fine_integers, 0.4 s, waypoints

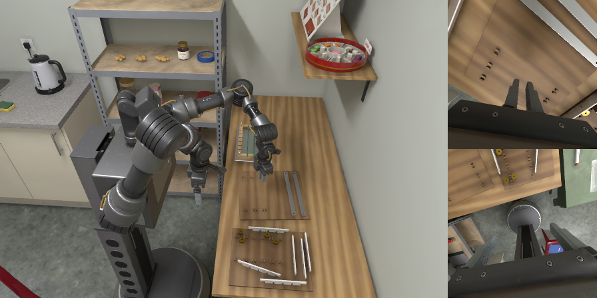R 289 -40 331, 0 0 -100, 0 -100 0, 110. L 522 272 99, 0 1 -100, 48 -88 -1, 15. Base. Camera 482 -855 1268, -10 75 -66, 99 12 -1
28919,-4007,33145,31402,2,-6,11000,52163,27225,9930,-30376,-7744,13,1528,0,0,0

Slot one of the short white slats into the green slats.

28909,-4023,33151,31413,3,-16,11000,55712,12864,9927,-31353,-1545,-19,1528,0,0,-4
